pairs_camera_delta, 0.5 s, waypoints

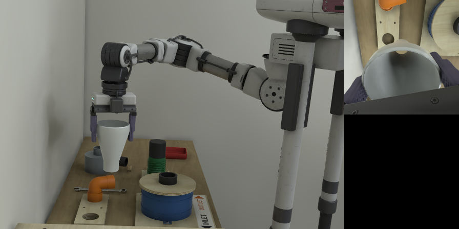R -163 61 1346, -7 97 22, 95 -1 32, 91. Base. Camera 613, 6 -97 -22

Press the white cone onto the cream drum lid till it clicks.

position x=+109 y=-31 z=+36 rotation rx=-0.4 ry=+6.1 rz=+0.7 grip=-10 | base forward=+0 left=+0 turn_left=+0.0
